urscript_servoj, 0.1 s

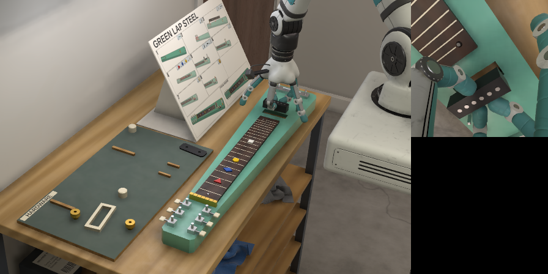R joints 39 43 112 1 25 50, 433 -298 66, 1 0 -100, 0 -100 0, 21, tips 0 -19 132, 89 -29 145, 10 15 132, -10 15 133, -95 -31 143. Torso joints 811. Base. Camera -55 1243 976, 35 -77 -54, -90 -44 4
servoj([0.6772, 0.7549, 1.9539, 0.0146, 0.4297, 0.8803])
rq_move(221)
set_thumb([0.000, -0.019, 0.132])
set_index([0.089, -0.029, 0.145])
set_middle([0.010, 0.015, 0.132])
set_ring([-0.010, 0.015, 0.133])
set_little([-0.095, -0.031, 0.143])
set_torso([0.811])
set_base([0.000, 0.000, 0.0000])

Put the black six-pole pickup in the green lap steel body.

servoj([0.6795, 0.7800, 1.9478, 0.0093, 0.4085, 0.8840])
rq_move(245)
set_thumb([0.000, -0.012, 0.128])
set_middle([0.009, 0.008, 0.128])
set_ring([-0.007, 0.009, 0.128])
set_little([-0.099, -0.032, 0.139])
set_base([0.000, 0.000, -0.0001])
